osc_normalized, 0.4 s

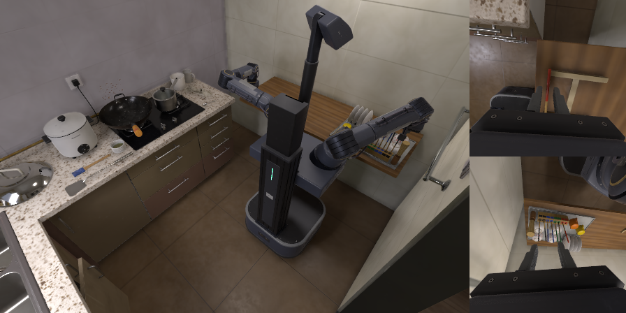R 188 -370 1049, 53 13 -84, -24 97 0, 40. L 301 584 771, 0 0 -100, 100 0 0, 22. Base. Camera -914 -439 1782, 49 50 -72, 69 -73 -3

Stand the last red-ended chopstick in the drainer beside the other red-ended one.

[0.000, 0.000, 0.000, 0.000, 0.000, 0.000, 0.27, -0.002, -0.001, -0.056, 0.000, 0.000, 0.000, 0.60, 0.000, 0.000, 0.000]
